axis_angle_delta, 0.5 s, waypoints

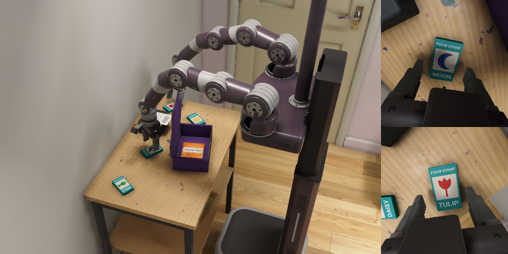R 586 -248 49, 9 18 -98, 87 -49 -1, 73. L 555 105 55, 1 0 -100, -84 54 -1, 73. Base. Camera -150 1412 1403, 28 -71 -65, -93 -36 -1

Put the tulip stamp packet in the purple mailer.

right position: 0.0 0.1 0.1
left position: -0.1 0.1 -0.2; rotation: 0.11 0.45 -0.89 0.5
base: 0.0 0.0 0.0
